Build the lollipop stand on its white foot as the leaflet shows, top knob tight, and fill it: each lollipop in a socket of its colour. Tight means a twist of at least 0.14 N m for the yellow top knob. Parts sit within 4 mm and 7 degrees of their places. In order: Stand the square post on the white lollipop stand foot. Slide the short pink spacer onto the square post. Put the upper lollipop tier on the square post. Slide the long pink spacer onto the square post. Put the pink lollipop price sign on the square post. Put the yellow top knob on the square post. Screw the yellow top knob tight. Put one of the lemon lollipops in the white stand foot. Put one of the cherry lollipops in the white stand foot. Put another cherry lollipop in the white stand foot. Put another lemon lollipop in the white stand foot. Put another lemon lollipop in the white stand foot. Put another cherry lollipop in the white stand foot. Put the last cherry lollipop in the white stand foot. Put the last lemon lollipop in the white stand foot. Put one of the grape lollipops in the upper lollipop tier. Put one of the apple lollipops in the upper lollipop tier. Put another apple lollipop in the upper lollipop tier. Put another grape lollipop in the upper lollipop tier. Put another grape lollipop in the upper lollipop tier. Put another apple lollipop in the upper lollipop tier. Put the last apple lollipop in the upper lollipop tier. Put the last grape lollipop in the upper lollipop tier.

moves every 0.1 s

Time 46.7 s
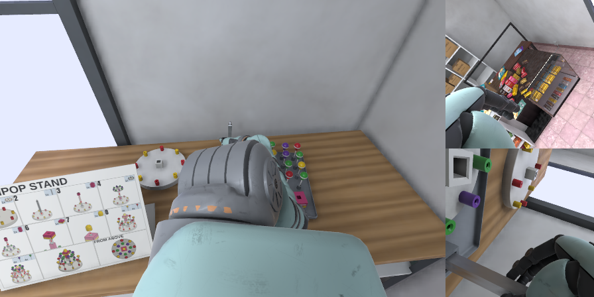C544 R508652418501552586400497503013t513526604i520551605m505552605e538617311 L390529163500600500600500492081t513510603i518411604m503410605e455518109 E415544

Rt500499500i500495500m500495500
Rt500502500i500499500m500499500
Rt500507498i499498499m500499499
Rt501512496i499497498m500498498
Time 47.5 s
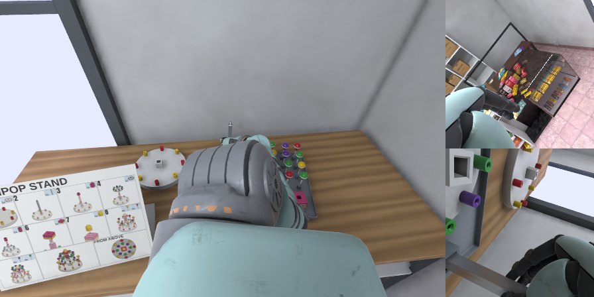C544 R508652418501552586400498503010t513528604i520550605m505550605e538617311 L390529163500600500600500492081t513510603i518411604m503410605e455518108 E415544

R500491499
R499482499
R497477499e507497499
R494476498
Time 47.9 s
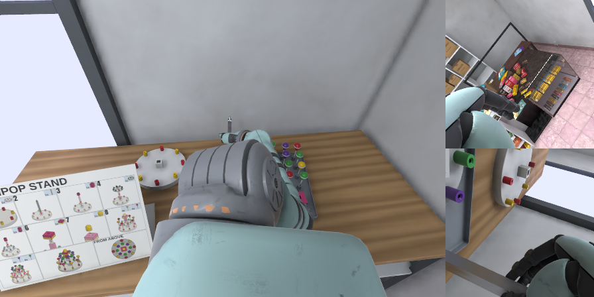C544 R508645418502552585400498503010t513528604i520550605m505550605e541616310 L390529163500600500600500492081t513510603i518411604m503410605e455518108 E415544

R481479495501498500500
R466484492501497500500
R456490491500497501500
R451493490500496501500e481510501
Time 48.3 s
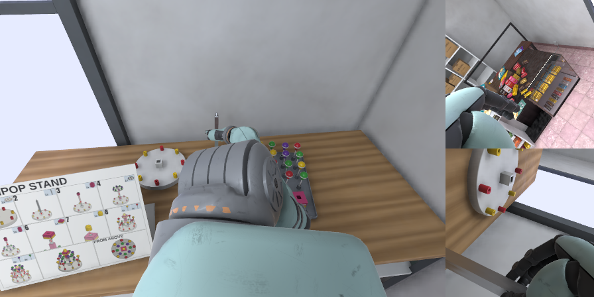C544 R495640415499552586400497500010t513528604i520550605m505550605e539616310 L390528163500600500600500492081t513510603i518411604m503410605e455518109 E415544

R450493489500496500500e477511501
R450493488500496500500e476510501
R450493488500495500500e475510502
R452493489500495500500e473509503
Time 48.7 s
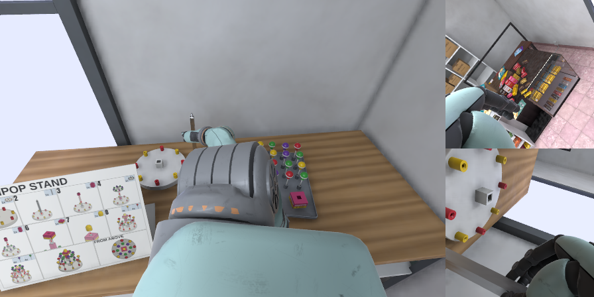C544 R470638410492552585400498493010t513528604i520550605m505550605e529621311 L390529163500600500600500492081t513510603i518411604m503410605e455518108 E415544

R452493489500496500500
R451493488500496500500
R451494488500496500500e468506502
R452494489500496500500e466505502
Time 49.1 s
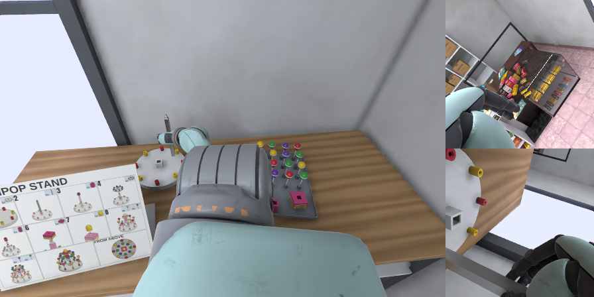C544 R448636405488552585401498487010t513528604i520550605m505550605e515625312 L390529163500600500600500492081t513510603i518411604m503410605e455518108 E415544

R457497490500496500500e470504501
R464501491500497500500
R479506494
R493509497
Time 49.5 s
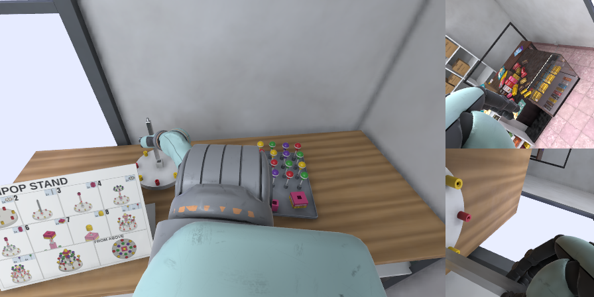C544 R436638402485552584401498484010t513528604i520550605m505550605e505626312 L390529163500600500600500492081t513510603i518411604m503410605e456518108 E415544

R500506499
hold
hold
hold
hold
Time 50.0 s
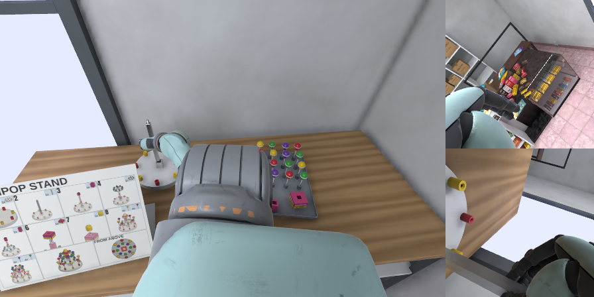C544 R435639402485552584401498484010t513528604i520550605m505550605e505626312 L390529163500600500600500492081t513510603i518411604m503410605e455518108 E415544

hold
R502498500
hold
hold
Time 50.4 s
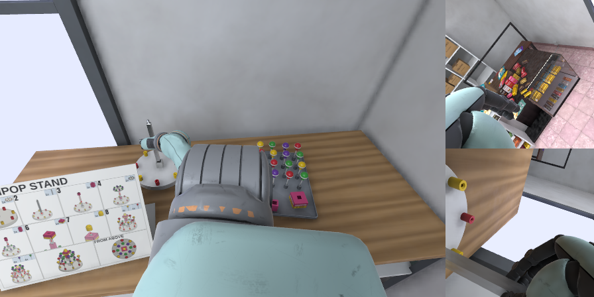C544 R436639402485552584401498484010t513528604i520550605m505550605e505626312 L390529163500600500600500492081t513510603i518411604m503410605e455518108 E415544

R501497499
hold
hold
R500500500
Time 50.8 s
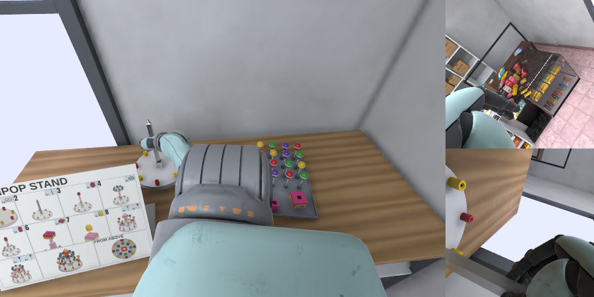C544 R436639402485552584401498484010t513528604i520550605m505550605e505626312 L390529163500600500600500492081t513510603i518411604m503410605e455518108 E415544

R500501500501500499500
R500501500501501499500
R501502499500501499500
R501502499
